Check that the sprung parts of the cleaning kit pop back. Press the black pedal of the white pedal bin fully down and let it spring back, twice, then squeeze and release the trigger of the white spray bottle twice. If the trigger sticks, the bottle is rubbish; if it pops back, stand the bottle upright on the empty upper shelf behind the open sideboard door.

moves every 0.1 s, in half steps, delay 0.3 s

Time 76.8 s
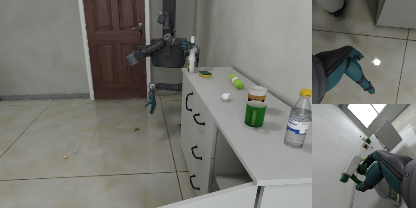C523 R570573704597516482480510402066t515505624i524587626m506587625r490541566e452609754 L485725742452566442449425457096t515512623i521394624m504393625r487393622e580674765

Rt502522499i499497499m500496498r500500498
Rt503535495i499491498m500491496r500500497
Rt503532495i499486498m500486496r500500497
Rt504528494i498480497m499479495r500500497
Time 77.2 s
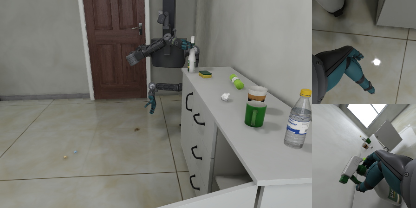C523 R570573704597516482481510402058t515505624i524578625m506578625r490541566e452609754 L485725742452566442449425457096t515512623i521394624m504393625r487393622e580674765

Ri498480496m499479495r500500497
Rt504526493
Rt505526494i499485497m500484496r500501497
Rt503514498i500493499m500493498r500500499
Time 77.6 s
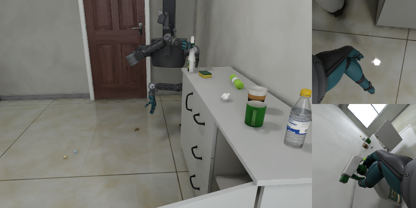C523 R570573704597516482480510402042t513518624i523574625m506575625r490541561e452609754 L485725742452566442449425457096t515512623i521394624m504393625r487393622e580674765

Rt500501500i500501500m500501500r500500501
Rt500499500i500503500m500503500
Rt500498500i499505500m500505500
Rt501497500i500510500m500509500r500500502
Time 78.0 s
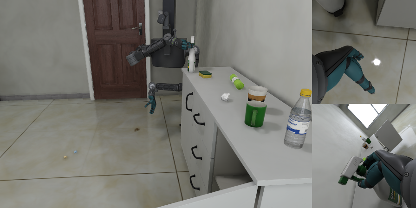C523 R570573704597516482480510402043t513515624i524572625m506573625r490541559e452609754 L485725742452566442449425457096t515512623i521394624m504393625r487393622e580674765

Rt502497500i500511500m500511500r500499504
Ri500509500m500509500r500499504
Rt502499500i500503500m500503500r500500503
Rt501501500i500499500m500499500r500500502
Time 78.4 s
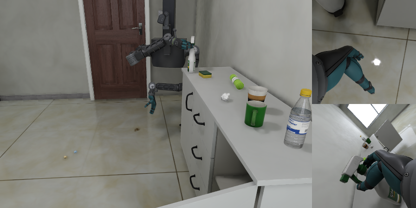C523 R570573704597516482480510402064t513506624i524585625m506585625r490540562e452609754 L485725742452566442449425457096t515512623i521394624m504393625r487393622e580674765

hold
hold
Rt500501500
hold
R500504500498500501500
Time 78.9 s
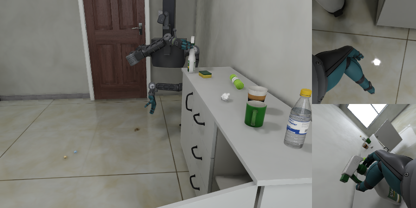C523 R570573704597516482480510402067t515505624i523587625m506587625r490540566e452609754 L485725742452566442449425457096t515512623i521394624m504393625r487393622e580674765

R500510500496500500500t500502500
R499518498492500502500t500501500
R498524496487498501500
R498522492485498500500
R496516486485498500500
R496508486487500500500
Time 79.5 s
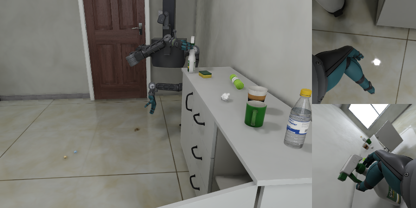C523 R570576704597516482480506402066t515506624i523587625m506587625r490540566e451612754 L485725742452566442449425457096t515512623i521394624m504393625r487393622e580674765

R496504486491500500500
R498500492494500501500
hold
hold
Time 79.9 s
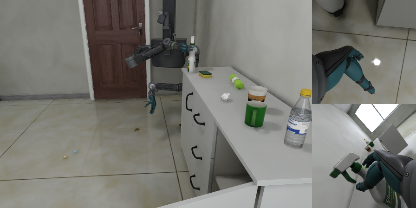C523 R569579701597514481481496402066t515506624i523587625m506587625r490540566e449615755 L485725742452566442449425457096t515512623i521394624m504393625r487393622e580674765

hold
Rt500512500i500488500m500488500
hold
Rt500511500i500489500m500488500
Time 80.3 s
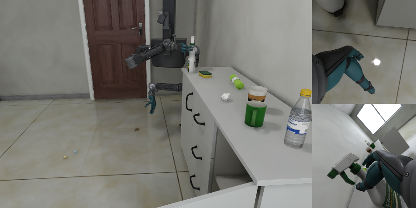C523 R569579700597514481481494402065t515507624i524587626m506587625r490540566e449615755 L485725742452566442449425457096t515512623i521394624m504393625r487393622e580674765

Rt500510500i500488500m500487500
Rt500509500i500488500m500488500
Rt500510500i500494500m500494500
Rt500499500i500497500m500498500
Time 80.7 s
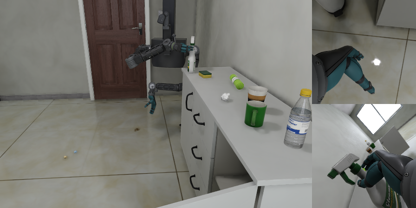C523 R569579700597514481481494402032t515522625i524569626m506569626r490540566e449615755 L485725742452566442449425457096t515512623i521394624m504393625r487393622e580674765

Rt501510497i499495498m500494497r500500499
Rt502521493i499489496m499488495r500500497
Rt503531489i498486495m499485493
Rt503529490r500500497
Rt503530490i498485496m499485494r500500497
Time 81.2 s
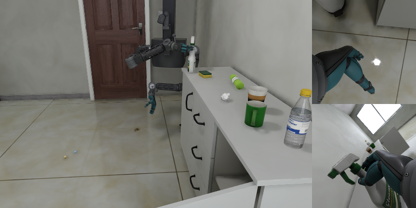C523 R569579700597514481481494402026t515524624i523564625m507565625r490540565e449615755 L485725742452566442449425457096t515512623i521394624m504393625r487393622e580674765

hold
Ri498485495r500501497
hold
R500498500t502527491i499488496m500487495r500501497 L500498500
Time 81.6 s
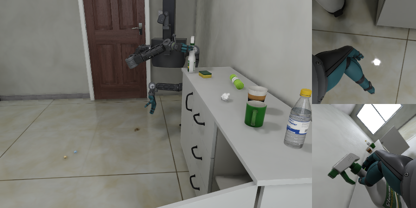C523 R569578700597514481481494402024t515525624i523563625m506564625r490540561e449615755 L485725742452566442449425457096t515512623i521394624m504393625r487393622e580674765

R500492500t502525492i499489496m500488495e497486499 L500490500e502492499
R500480500r500501498e496474500 L499480498e502480499
R500466500t502524493i498490497e498464501 L499470498e500468500
R499454498t503523493m500489495r500501499e500458500 L499462498e500460500
R499444498t505523493r500501499e500452500 L501452497e502456499
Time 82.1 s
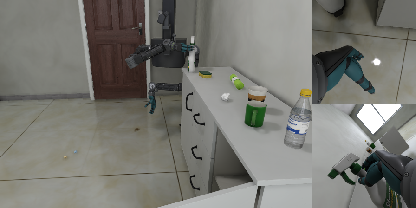C523 R569578701597514481481495402024t514525624i524563625m506564625r490542557e449613755 L485723742452566442449425457096t515512623i521394624m504393625r487393622e580672765

R500438500e502448499 L501448497e502454499
R500442500t506524493m499487495e502450499 L499450498e502454499
R500448500e500452500 L500452500e502456499
R500456500t506525492i499489496e500456500 L500456500e502458499
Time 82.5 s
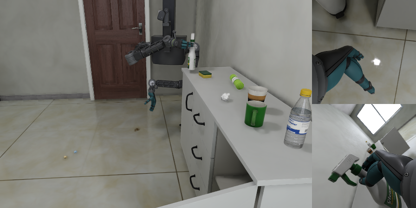C523 R569569700597514481481495402024t513525624i523563625m507565625r490543556e449604755 L485715742452566442449425457096t515512623i521394624m504393625r487393622e580663765

R500456500e500458500 L501458497e502458499
R499458498e500460500 L501460497e501458502
R499454498e500456500 L499458498e501456502
R499452498e500454500 L499456498e502456499
